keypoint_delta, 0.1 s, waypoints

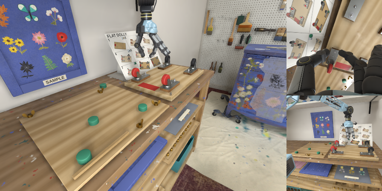R 16 169 818, 0 100 1, 93 1 -36, 26, tips 0 -26 176, 30 121 160, 0 24 178, -30 122 159. Base. Camera 321, -2 48 88, 100 4 0

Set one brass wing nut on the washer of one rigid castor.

R482497488495500501503500497t500500500i500503497m500500500r500503497
